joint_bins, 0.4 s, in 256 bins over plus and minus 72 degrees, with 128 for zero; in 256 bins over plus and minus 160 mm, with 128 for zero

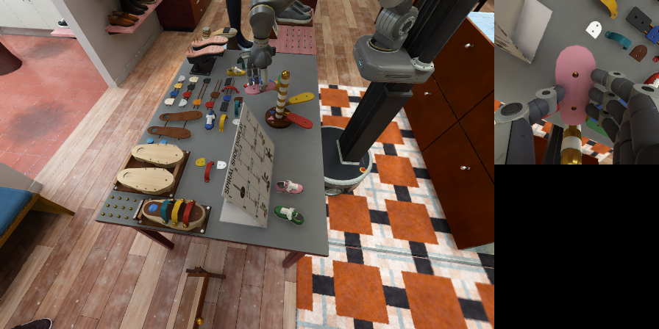R joints -26 38 -5 85 -15 67 67, 637 234 267, 0 0 -100, 41 -91 0, 35, tips 0 -30 176, 30 29 178, 0 28 178, -30 26 177. Torso joints 826. Base. Camera 616 1067 858, 6 -54 -84, -100 -8 -1

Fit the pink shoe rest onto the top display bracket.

128 128 129 128 128 129 126 32 128 128 128 128 128 128 128 128 128 128 128 128 128 128 128 128
